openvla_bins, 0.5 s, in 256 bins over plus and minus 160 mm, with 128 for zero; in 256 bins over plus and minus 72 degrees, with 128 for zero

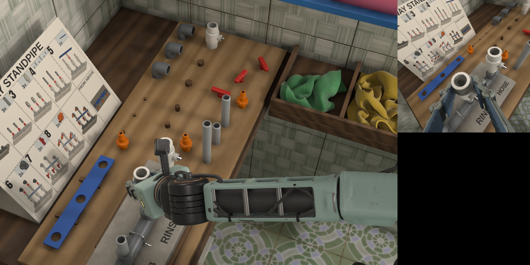R -113 102 1124, -36 -2 93, 86 -40 32, 38. Base. Camera 1156, 0 -63 -78

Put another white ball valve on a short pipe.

128 136 139 129 128 128 54 128 128 128
